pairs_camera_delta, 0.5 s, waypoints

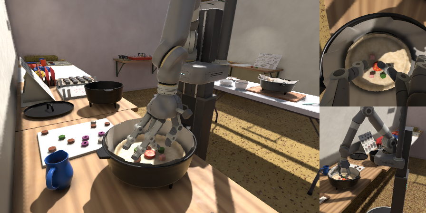R 10 122 604, -7 94 34, -81 14 -57, 24, tips 0 -25 176, 30 119 162, 0 23 178, -30 119 162. Base. Camera 439, 5 -93 -35

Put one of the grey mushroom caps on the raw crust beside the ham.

position x=-57 y=-78 z=+40 rotation rx=+0.2 ry=+0.1 rz=+0.0 grip=-1 thumb thumb_x=+0 thumb_y=+0 thumb_z=+0 index index_x=+0 index_y=+5 index_z=-5 middle middle_x=+0 middle_y=+0 middle_z=+0 ring ring_x=+0 ring_y=+7 ring_z=-6
